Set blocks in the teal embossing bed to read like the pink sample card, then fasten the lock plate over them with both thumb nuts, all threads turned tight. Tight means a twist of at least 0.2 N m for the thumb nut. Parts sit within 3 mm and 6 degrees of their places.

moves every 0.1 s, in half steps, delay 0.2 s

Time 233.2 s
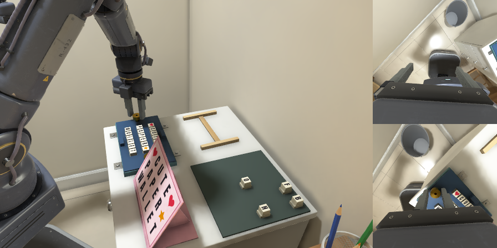C535 R462618425500600500594500466033e463507367 L369570446500600500589500455110e309489400

hold
hold
R496498499502504502500
R496498499502526502500
R496498497500556500500
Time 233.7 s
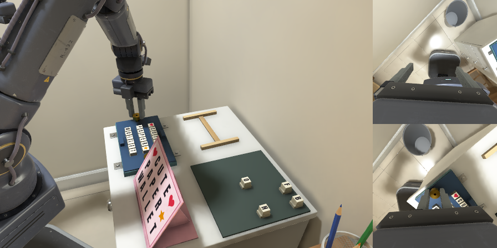C535 R462618425501600500595499469026e464507367 L369570446500600500589500455110e309489400

R496498499500588500500
R496498499500610500500
R496498499500620500500
R496500501500622500500e464486519
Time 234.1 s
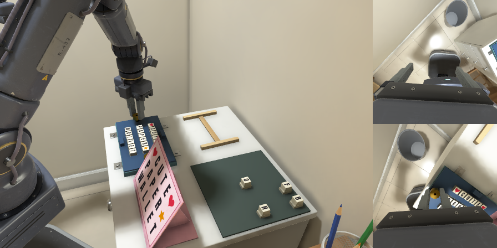C535 R462618425500600500578500437025e462506368 L369570446500600500589500455110e309489400

R494500501500624500500
R494500501500622500500
R493500503500622500500
R493500503502622500500
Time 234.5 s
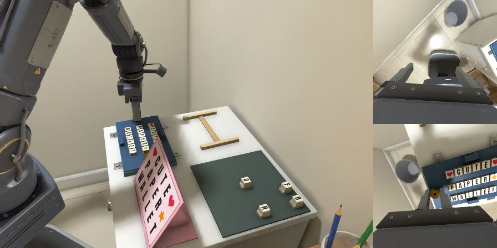C535 R463618425500600500501500400025e455503371 L369570446500600500589500455110e309489400

R495500505502622500500
R495500505502624500500e457494524
R495500505502624500500
R497500506502624498500
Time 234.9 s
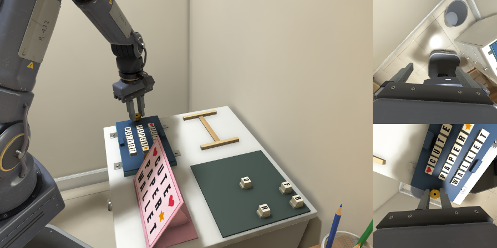C535 R462618424500600499424500435025e448502374 L369570446500600500589500455110e309489401

R497500507500620498500
R499500506502620498500
R499500506502622498500
R499500506502622498500
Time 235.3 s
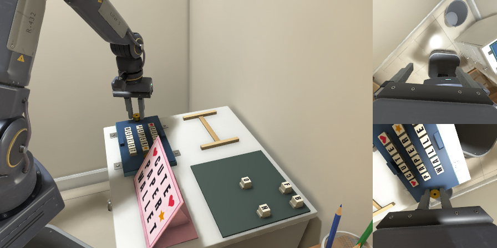C535 R462618424500600498402500519025e439501379 L369570446500600500589500455110e309489401

R501500506502622498500
R501500504502622498500
R501500504501622496500e445514530
R501500504501622496500
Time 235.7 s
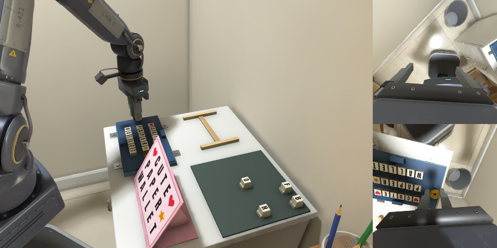C535 R462619424499600499452500588025e431502383 L369570446500600500589500455110e309489401

R502500502500622498500
R502500502500624498500
R502500500500622498500
R500500500500622498500e445530532
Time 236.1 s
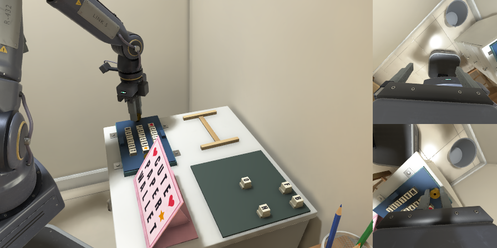C535 R462619425499600499537501593025e421504389 L369570446500600500589500455110e309489401

R500500500500622498500
R500500498498622498500
R498500498498620498500
R498500498498618498500
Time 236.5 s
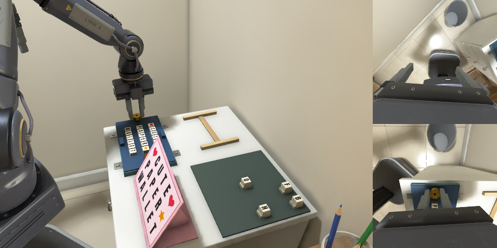C535 R462619425499600500596501529025e410510395 L369570446500600500589500455110e309489400

R498500498500606498500
R496500497500586500500
R496500499500550500500
hold
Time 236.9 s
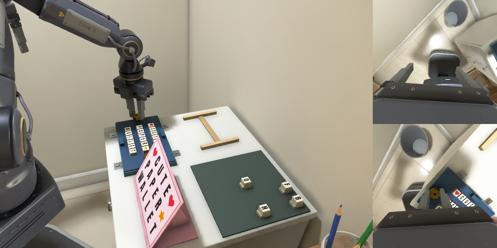C535 R462619425500600500586500448025e402517400 L369570446500600500589500455110e309489400

hold
hold
R500498498500500500500
hold
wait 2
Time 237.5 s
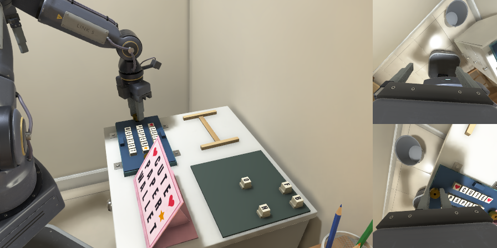C535 R462619425500600501572500430025e400519401 L369570446500600500589500455110e309489400

R498498500500500500510
R498498500500500500508
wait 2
R500500498500490500500
R498500498500462500500
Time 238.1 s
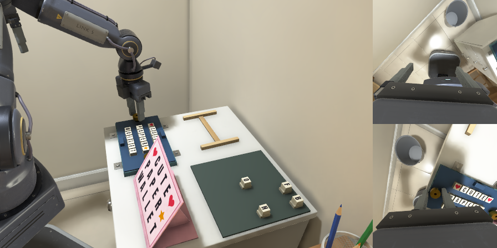C535 R462618425500600501572500430035e400519401 L369570446500600500589500455110e309489400

R498500498500432500500
R498500498500406502500
R498498498500388502500
R500498498500380500500
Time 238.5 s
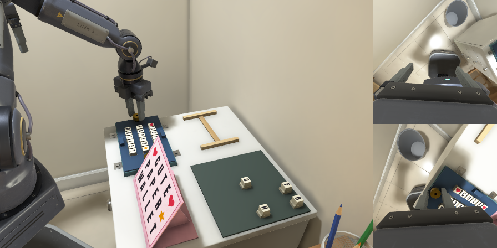C535 R462619425500600500587500451033e402516399 L369570446500600500589500455110e309489400

R500498498502378500500e539470477
R500498500502382500500
R500498500500380500500
R498498498500380500500
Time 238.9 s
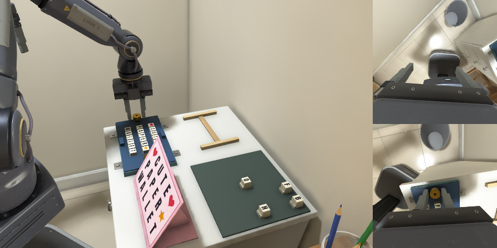C535 R462619425500600500594500533033e411509394 L369570446500600500589500455110e309489400

R500498498500380502500
R500498498500378502500
R500498500500380500500
R498500498502380500500
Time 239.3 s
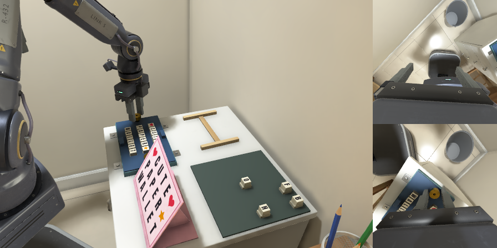C535 R462619425500600500535500594033e421504389 L369570446500600500589500455110e309489400

R498500498500378500500
R500498498500380500500
R500498500500380500500
R500498498500382502500
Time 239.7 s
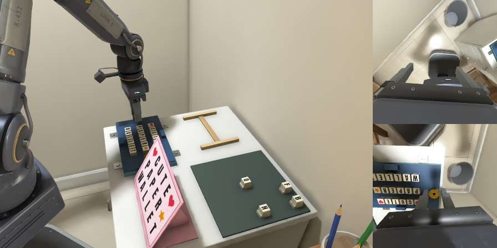C535 R462619425500600500449500586033e431501383 L369570446500600500589500455110e309489400

R500498498500380500500e536502483
R500498498500380500500
R498500498500378500500
R500498500500378500500
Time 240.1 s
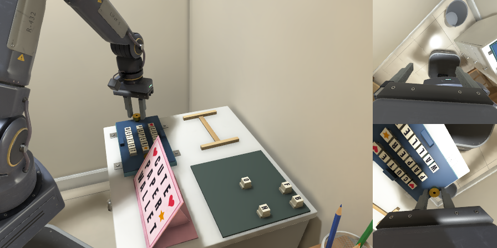C535 R462619425500600500401500516033e440501379 L369570446500600500589500455110e309489400

R498498498500380500500
R500498500500380500500
R500500498500380502500
R500500500500380502500
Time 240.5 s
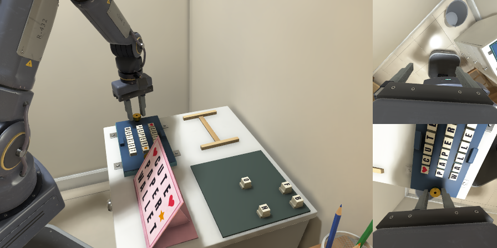C535 R462619425501600500426500433033e448502374 L369570446500600500589500455110e309489400

R498498498500382500500
R498498500502382500500e525508486
R498498498502384500500
R500498498500400500500
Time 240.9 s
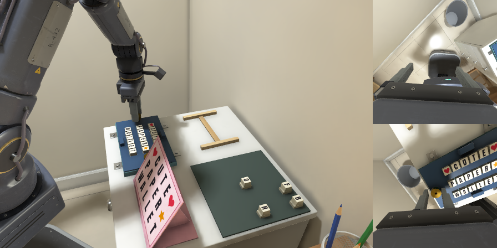C535 R462619425500600500504500400033e456504371 L369570446500600500589500455110e309489400

R500498498500428500467
R498500500500462500500
R498500500500488500500
hold
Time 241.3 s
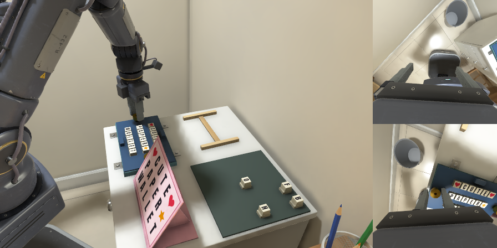C535 R462619425500600500568500427033e461506368 L369570446500600500589500455110e309489400

hold
hold
R498498502502510500500
R498498502502536500500
